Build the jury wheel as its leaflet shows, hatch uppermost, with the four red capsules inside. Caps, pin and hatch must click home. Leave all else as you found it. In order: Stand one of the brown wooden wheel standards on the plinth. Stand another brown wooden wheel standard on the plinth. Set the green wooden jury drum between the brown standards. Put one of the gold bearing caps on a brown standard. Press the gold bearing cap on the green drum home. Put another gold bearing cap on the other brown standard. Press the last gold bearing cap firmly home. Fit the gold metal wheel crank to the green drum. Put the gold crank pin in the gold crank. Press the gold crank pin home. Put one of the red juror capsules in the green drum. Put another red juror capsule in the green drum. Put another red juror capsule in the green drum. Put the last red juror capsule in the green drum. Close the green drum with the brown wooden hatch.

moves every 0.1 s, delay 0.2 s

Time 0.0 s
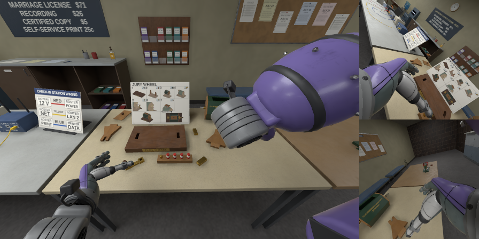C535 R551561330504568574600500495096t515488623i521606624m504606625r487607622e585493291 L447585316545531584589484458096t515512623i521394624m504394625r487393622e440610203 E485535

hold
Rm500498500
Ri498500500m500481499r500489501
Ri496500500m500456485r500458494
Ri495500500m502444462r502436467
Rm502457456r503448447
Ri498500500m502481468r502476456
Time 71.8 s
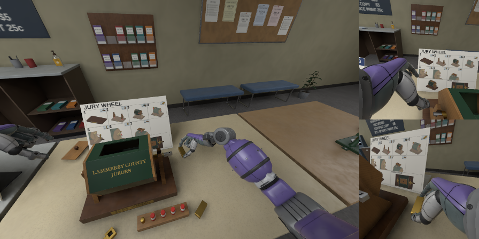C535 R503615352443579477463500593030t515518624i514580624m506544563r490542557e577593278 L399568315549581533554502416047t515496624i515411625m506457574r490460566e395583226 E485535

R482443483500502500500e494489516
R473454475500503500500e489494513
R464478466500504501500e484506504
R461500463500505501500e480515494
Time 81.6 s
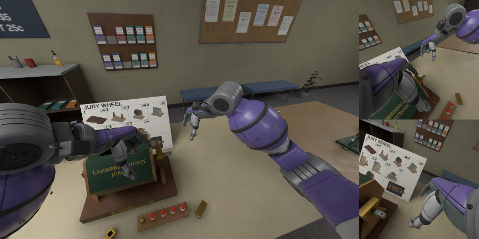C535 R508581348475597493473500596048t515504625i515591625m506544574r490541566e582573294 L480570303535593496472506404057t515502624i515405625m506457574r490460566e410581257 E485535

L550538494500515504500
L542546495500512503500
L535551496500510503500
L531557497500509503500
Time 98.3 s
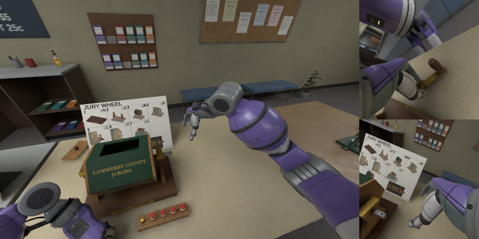C535 R508581348475597493473500596048t515504625i515591625m506544574r490541566e582573293 L441625277521594526423500564010t515471624i515435625m507456569r490460561e385571216 E485535

L481462478499498499500t501489497i502511497m500500497r500499497
L491459489499491499500t501487496i502513496m500500497
L502456502498483500500t501486496i502514496m500500497r500499498
L509457511497478500500t501484496i502516495m500499498r500499499
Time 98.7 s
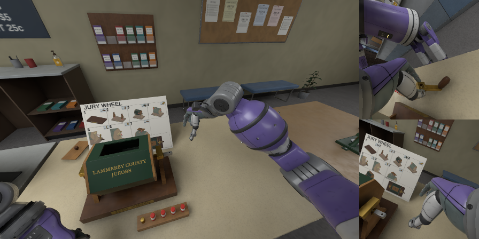C535 R508581348475597493473500596048t515504625i515591625m506544574r490541566e582573294 L433608268521594526422500562010t515471625i516434626m507456566r490459558e378554207 E485535

L513459516497476500500t501484495i502516495r500499499
L514461517498475500500m500499499r500499499
L514461517498475500500t501484495r500499499
L514461517497475499500
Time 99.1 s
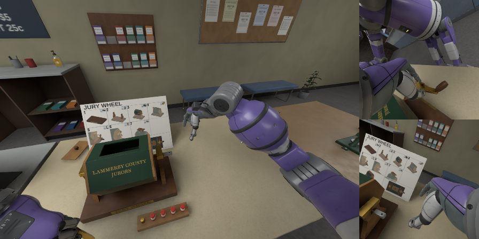C535 R508581348475597493473500596048t515504625i515591625m506544574r490541566e582573294 L436592272512595528407501537010t515470625i516435626m507455563r490458557e377549207 E485535

L514461518497474499500e500502521
L514461518498474500500
L515461517498475500500
L514462518498475499500
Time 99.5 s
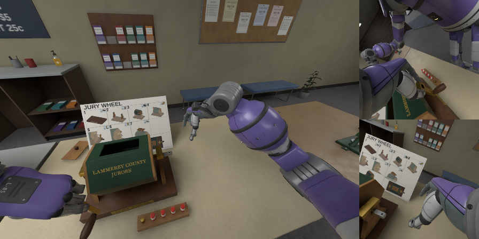C535 R508581348475597493473500596048t515504625i515591625m506544574r490541566e582573294 L443573281500596526400501495010t514470624i516435625m507455563r490457556e377550217 E485535

L514462518497474499500
L514460518497474500500
L514461518498475500500
L511468514499480500500
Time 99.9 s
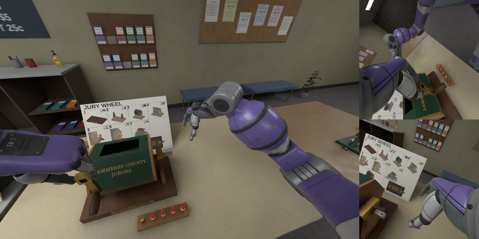C535 R508581348475597493473500596048t515504625i515591625m506544574r490541566e582573294 L448559287492597522407501464010t514470624i516435625m507455563r490457556e379549231 E485535

L508478509499486500500
L504487505499492500500
L501496502500497500500
hold
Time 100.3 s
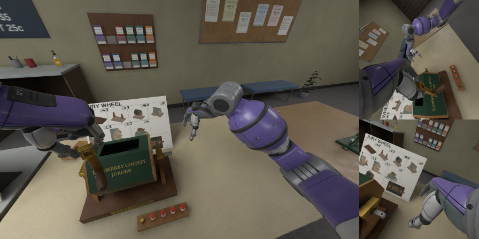C535 R508581348475597493473500596048t515504625i515591625m506544574r490541566e582573294 L452545293486598516423499437010t514470624i515435625m507455563r490457556e385540250 E485535

hold
B499500499
B491499490
B477496475
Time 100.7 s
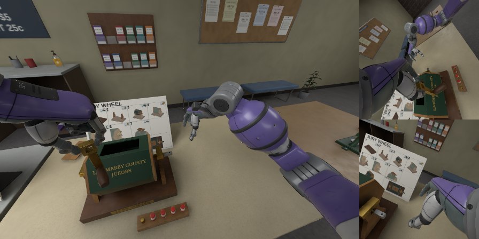C535 R508581348475597493473500596048t515504625i515591625m506544574r490541566e582573294 L452544294486598516423499436010t514470624i515435625m507455563r490457556e385540250 E485535

B462495458
B450494446
B446493442
B447493443
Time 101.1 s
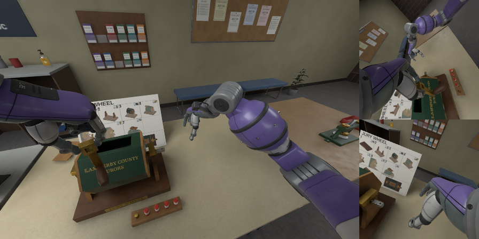C535 R508581348475597493473500596048t515504625i515591625m506544574r490541566e585573289 L453544294486598515423499436010t514470624i515435625m507455563r490457556e387540249 E485535

B457495452
B470497467
B486498485
hold
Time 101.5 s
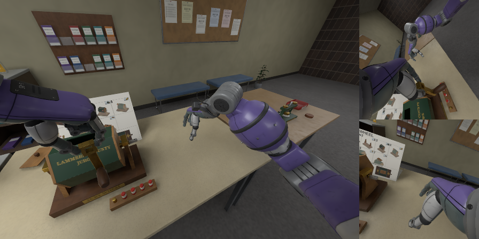C535 R508581349474596494473499596048t515504625i515591625m506544574r490541566e582574293 L452544294485598516423499436010t514470624i515435625m507455563r490457556e385540250 E485535

hold
hold
hold
hold
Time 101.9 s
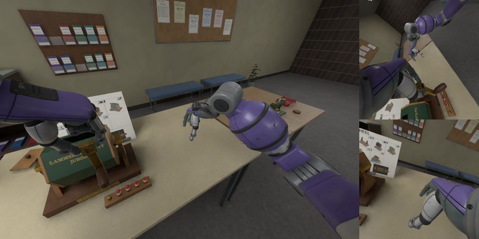C535 R508581348475597493473500596048t515504625i515591625m506544574r490541566e582573293 L453544294485598516423499436010t514470624i515435625m507455563r490457556e385540249 E485535

hold
hold
hold
hold
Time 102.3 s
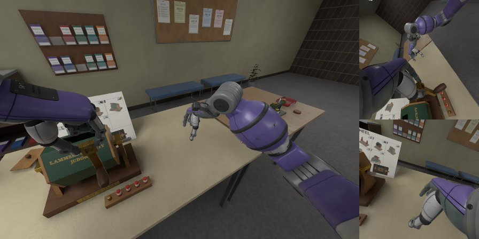C535 R508581348475597493473500596048t515504625i515591625m506544574r490541566e582573293 L452544294486598516423499436010t514470624i515435625m507455563r490457556e385540249 E485535

L500501514499494497500
L499502530497488495500
L499505543496484493500
L499507549496480492500
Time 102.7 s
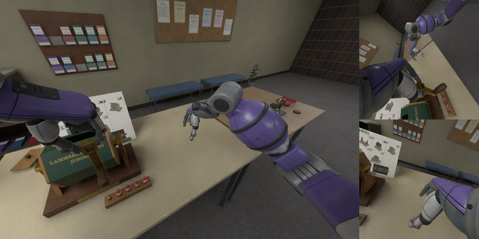C535 R508581348475597493473499596048t515504625i515591625m506544574r490541566e582573294 L452545298487598514427500431010t514470624i515435625m507455563r490457556e386541252 E485535

L498512552495478492500
L498517552494477493500
L498523551494477495500
L497526548494476497500
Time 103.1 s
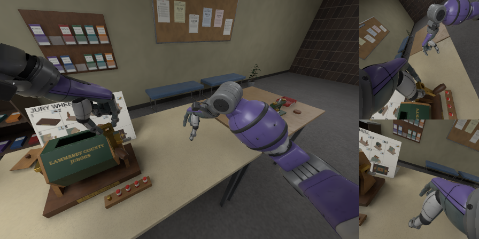C535 R508581348475597493473500596048t515504625i515591625m506544574r490541566e582573294 L452548315495600505446501416010t514470624i515435625m507455563r490457556e391543258 E485535

L497530545494476498500
L497533541495477500500
L497539539495476502500t503485496i502517495
L497541535495475503500
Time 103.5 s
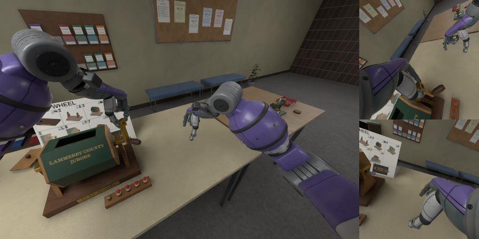C535 R508581348475597493473500596048t515504625i515591625m506544574r490541566e582573294 L451561337502600492482493402010t514470624i515435625m507455563r490457556e402547270 E485535

L497544531495476505500
L497545527495476508500e529506518
L497546523496476510500e530506516
L497542518498478511500
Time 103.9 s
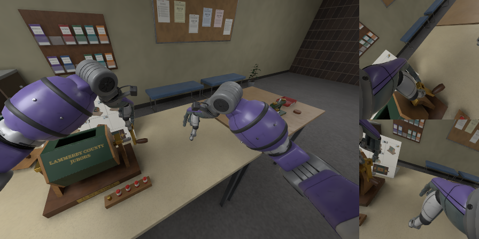C535 R508581348475597493473500596048t515504625i515591625m506544574r490541566e582573294 L450576350501599485512485402011t515471625i515435625m507455562r490457556e410550276 E485535

L497534512499483510500
L498525507499488508500t501484495
L499513503500493505500
L500504501
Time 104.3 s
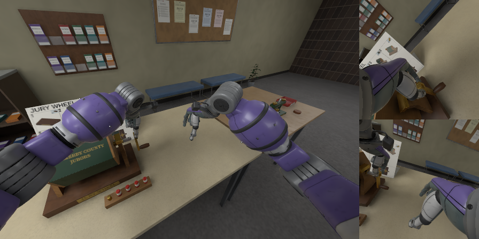C535 R508581348475597493473500596048t515504625i515591625m506544574r490541566e582573293 L448594357493597479544484412011t516471625i515435625m507455562r490457556e423552282 E485535

hold
hold
Lt500484495
L498499500500501499500
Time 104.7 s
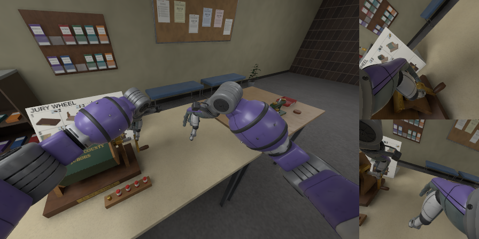C535 R508581348475597493473500596048t515504625i515591625m506544574r490541566e582573294 L448597358490597478550486415011t516471625i515435625m507455562r490457556e426553283 E485535

L496498499501502497500
L494497498501502496500
L494496498501501496500
L495496499501501497500
